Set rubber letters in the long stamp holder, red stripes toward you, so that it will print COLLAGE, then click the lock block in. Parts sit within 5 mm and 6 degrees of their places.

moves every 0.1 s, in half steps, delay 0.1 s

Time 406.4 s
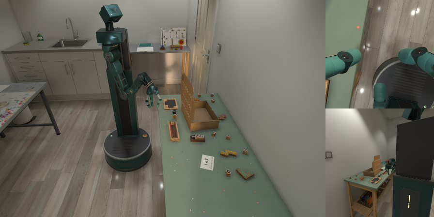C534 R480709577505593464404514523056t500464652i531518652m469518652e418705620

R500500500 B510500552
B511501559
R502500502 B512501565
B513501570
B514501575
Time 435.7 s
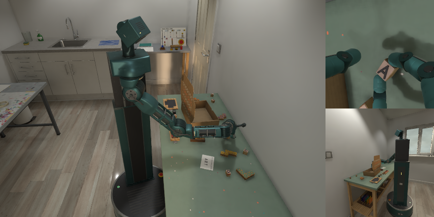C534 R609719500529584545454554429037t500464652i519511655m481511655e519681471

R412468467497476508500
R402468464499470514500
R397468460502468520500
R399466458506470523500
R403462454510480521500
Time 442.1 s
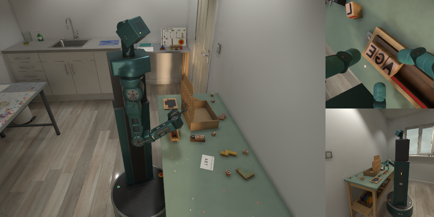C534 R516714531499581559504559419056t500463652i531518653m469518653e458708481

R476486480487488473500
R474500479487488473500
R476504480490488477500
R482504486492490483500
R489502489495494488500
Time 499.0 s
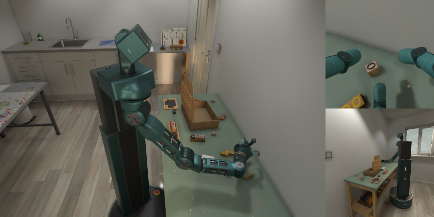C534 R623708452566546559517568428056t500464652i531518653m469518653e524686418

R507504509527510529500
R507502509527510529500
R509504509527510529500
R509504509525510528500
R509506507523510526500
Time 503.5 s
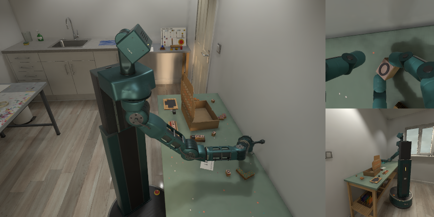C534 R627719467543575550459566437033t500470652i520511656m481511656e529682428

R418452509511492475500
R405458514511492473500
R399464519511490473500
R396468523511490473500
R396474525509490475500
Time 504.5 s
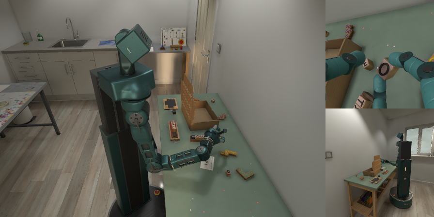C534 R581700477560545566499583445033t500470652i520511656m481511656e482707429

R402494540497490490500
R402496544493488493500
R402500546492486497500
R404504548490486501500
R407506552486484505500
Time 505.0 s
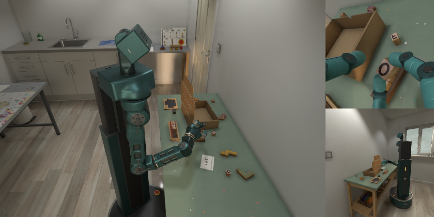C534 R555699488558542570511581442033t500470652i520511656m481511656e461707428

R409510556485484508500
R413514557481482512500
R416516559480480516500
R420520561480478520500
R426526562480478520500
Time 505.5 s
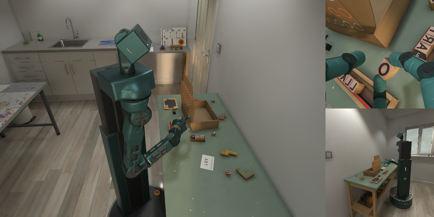C534 R532702502544557570514572432033t500470652i520511656m481511656e454706422

R441528554482480520500
R454526543486482518500
R469520529489486513500
R480514518493490509500
R491508509
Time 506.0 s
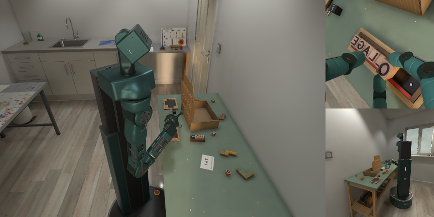C534 R517709514522572565515564424033t500470652i520511656m481511656e462707423

R496504502498498502500
hold
hold
R502498496506498499500
R503498492510496499500
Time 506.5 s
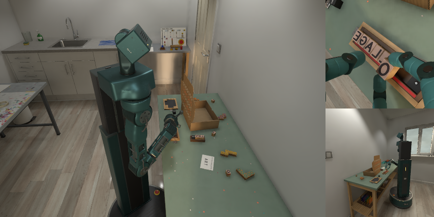C534 R515710516519574564515563423033t500470652i520511656m481511656e463707424

R503508492
R502520496
R500526500
R500526500
R500522500
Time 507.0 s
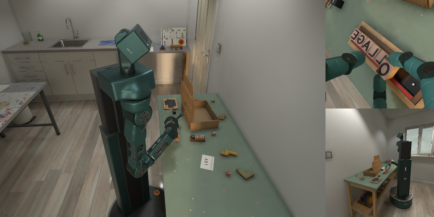C534 R516713514518571568516566427033t500470652i520511656m481511656e461707423

R500516500
R498510500
hold
R498502500500500502500
R498502498503500506500
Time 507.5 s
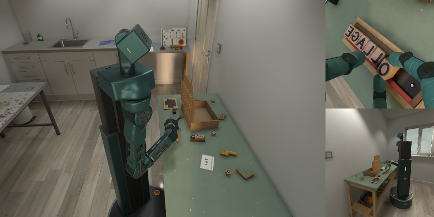C534 R516717515518571568516566427033t500470652i520511656m481511656e460707422

R502502498503500514500
R506502497504498522500
R510504501504498524500
R510506501504500522500
R506506503503500514500
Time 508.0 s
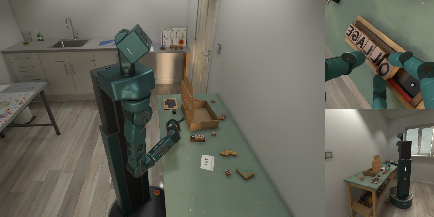C534 R516718514509571570508570429033t500470652i520511656m481511656e461707424

R503506506
R501504508498500500500
R501502506494500499500
hold
hold
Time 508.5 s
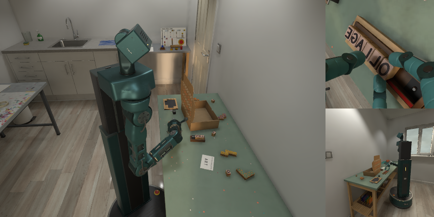C534 R517719516504571570504570429033t500470652i520511656m481511656e463708425

R500500500
hold
Ri505503500m495503500
Ri506503500m494503500
hold
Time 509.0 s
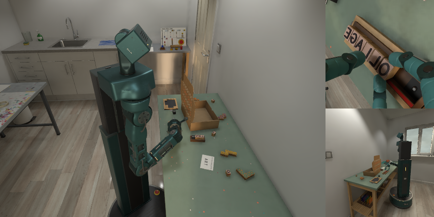C534 R517719516504572569504569428034t500470652i520512656m481511656e464708426

Ri504502500m496502500
Ri502501499m498501499
Ri502501499m498501499
Ri502501498m498501498
Ri501500498m499500498
Ri500500498m500500498
Ri499499498
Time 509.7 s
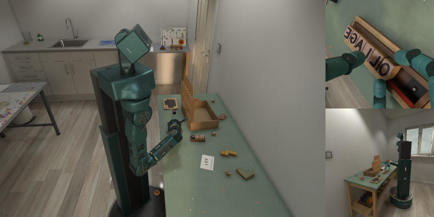C534 R517719516504572569504569428044t500470652i527515654m474515653e464708426

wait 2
R500490500t500498500i503502500m497502500
R500478500t500494500i506504500m494503500
R502464498498500500500
R505454489496500498500
R518452464494502497500
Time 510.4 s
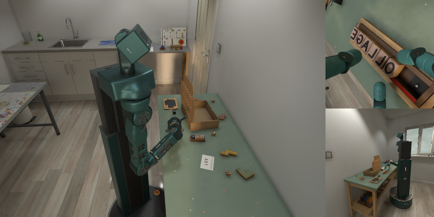C534 R517714515505572569504569427054t500464652i531518652m470518653e465708426

R532458436491502493500
R540476419489502493500
R541492413489502493500
R543502411489502493500
R543508413487502491500
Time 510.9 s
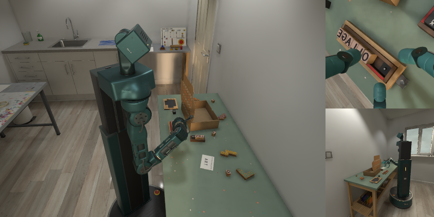C534 R526707497510577563506563422056t500464652i531518652m469518653e468708429

R545512413487502491500
R543514413489502493500
R540512421491502495500
R533510434491502495500
R525506451
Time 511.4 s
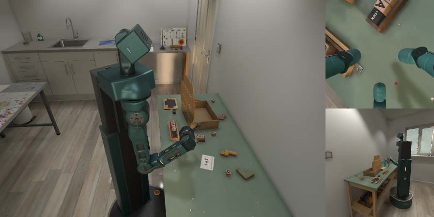C534 R536710476516581556509555417056t500464652i531518652m469518653e472708429

R517502466496500498500
R508500483
hold
hold
hold
B498500500
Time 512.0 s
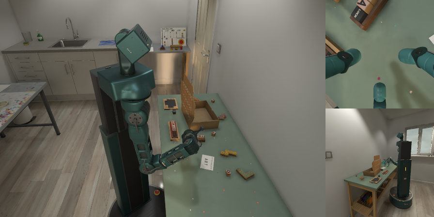C534 R539710470517583554509553416056t500464652i532518652m469518653e475707428

B490500499
B479500499
B466500498
B456500498
B447500497
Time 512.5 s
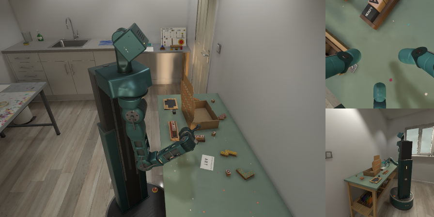C534 R534710477517582554509553416056t500464652i532518652m469518653e471707434

B440500496
B434500495
B431500495
B430500496
B430500496
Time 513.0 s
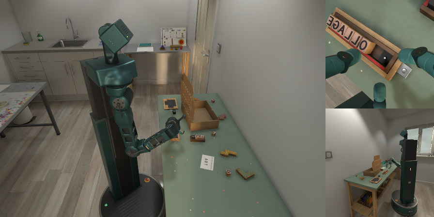C534 R515710503518583554508553416056t500464652i532518652m469518653e453707459

B433500496
B437500496
B443500496
B451500496
B461500497
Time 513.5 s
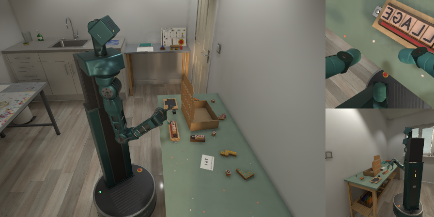C534 R496710529519583553507553415056t500464652i532518652m469518653e433707486

R502502498500500500500 B472500498
B484500499
B494500499
B497500498
R502500496 B495500495
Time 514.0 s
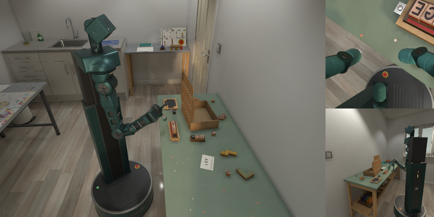C534 R491711537519583553506553415056t500464652i532518652m469518653e425707497

B490500491
B485500487
B481501482
B477501478
B474501475
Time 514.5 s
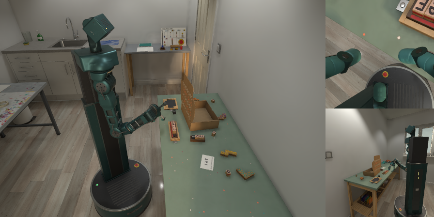C534 R488711538522583552502553415056t500464652i532518652m469518653e422707501

B470501473
B467501468
B463501465
B459502461
R500500500 B456502458
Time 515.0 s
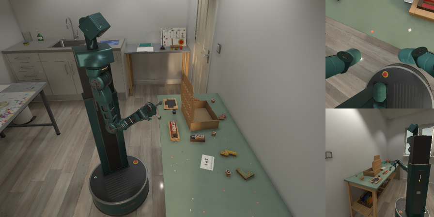C534 R481710543527583549493553415056t500464652i532518652m469518653e412707513

B453502455
B449502454
B446503449
B444503446
B441503444
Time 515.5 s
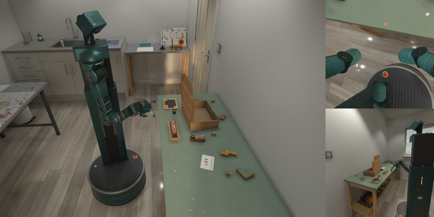C534 R473711552535583544478553418056t500464652i532518652m469518653e399707534

B438504443
B436504439
R500500500 B434504438
B431504437
B429505433
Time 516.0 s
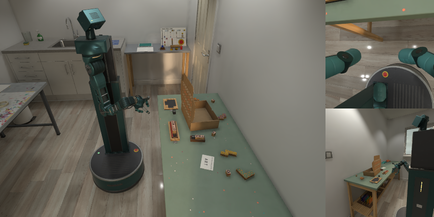C534 R464710566544583535461553424056t500464652i532518652m469518653e388707563

B427505430
B426505430
B424505430
B423506428
B422506426
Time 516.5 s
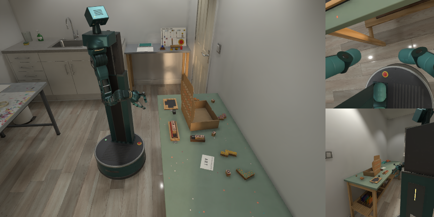C534 R457710584551583523444553437056t500464652i532518652m469518653e384707599

B422506426
B421506426
R502500500 B420506425
B419506425
B419506424
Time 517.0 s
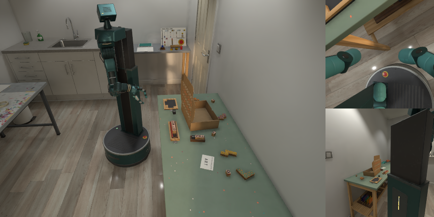C534 R456710604556583508428553454056t500464652i532518652m469518653e389707639

B420507424
B420507424
B421506427
B421506430
B422506429
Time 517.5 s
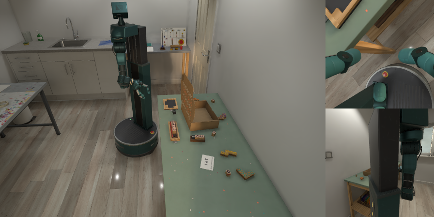C534 R460710624556583493419553476056t500464652i532518652m469518653e406707676

B423506430
B424505432
B426505434
B428505435
B430505436
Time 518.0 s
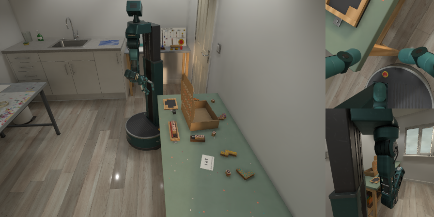C534 R469710642552583478415553498056t500464652i532518652m469518653e431707706

B431504439
B433504441
B435503443
B438503445
B441503447
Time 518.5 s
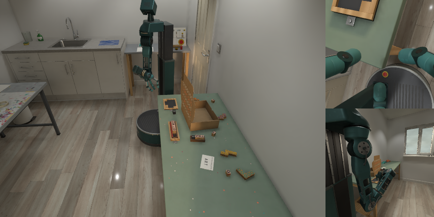C534 R481710655546583467417553518056t500464652i532518652m469518653e459707727

B444503448
B447502452
B449502456
B452502458
B455502460
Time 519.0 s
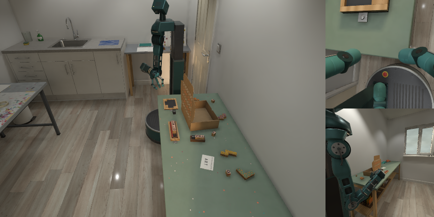C534 R492710663538583459422553533056t500464652i532518652m469518653e485707738

B459501464
B462501467
R500500498 B466501470
B470501472
B473500477
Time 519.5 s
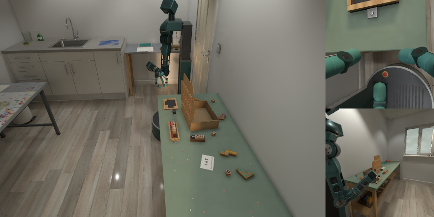C534 R502710667533583454427553543056t500464652i532518652m469518653e505707743

B477500481
B480500483
R500500500 B485500485
B488500488
B493500491
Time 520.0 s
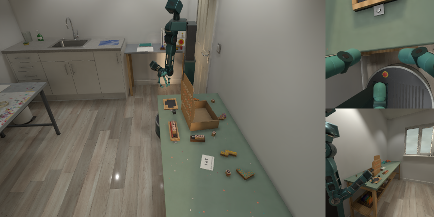C534 R507710669530583452430553548056t500464652i532518652m469518653e516707744

B496500494
B499500500
B500500506
B500500515
B500500524
